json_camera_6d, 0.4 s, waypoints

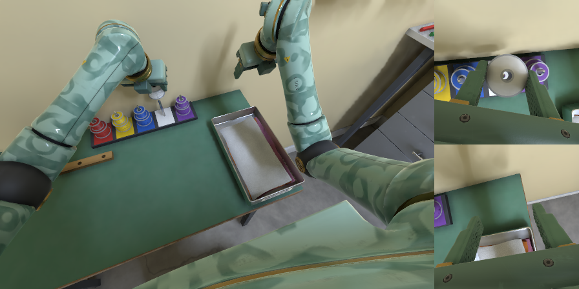R 92 -212 556, -17 7 98, 94 -29 18, 65. L -184 -168 564, -2 5 100, 100 -4 3, 48. Base. Head -20 57. Camera 524, 0 -54 -84
{"right": {"position": [0.092, -0.212, 0.556], "rotation": [-0.295, -0.955, 0.016, 0.940, -0.288, 0.181], "gripper": 0.065}, "left": {"position": [-0.184, -0.168, 0.564], "rotation": [-0.046, -0.998, 0.045, 0.999, -0.045, 0.027], "gripper": 0.048}, "base": [0.000, 0.000, 0.000], "head": [-0.353, 1.001]}

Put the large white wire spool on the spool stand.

{"right": {"position": [0.092, -0.212, 0.556], "rotation": [-0.295, -0.955, 0.016, 0.940, -0.288, 0.181], "gripper": 0.065}, "left": {"position": [-0.184, -0.157, 0.582], "rotation": [-0.062, -0.997, 0.045, 0.998, -0.060, 0.027], "gripper": 0.038}, "base": [0.000, 0.000, 0.000], "head": [-0.354, 1.001]}
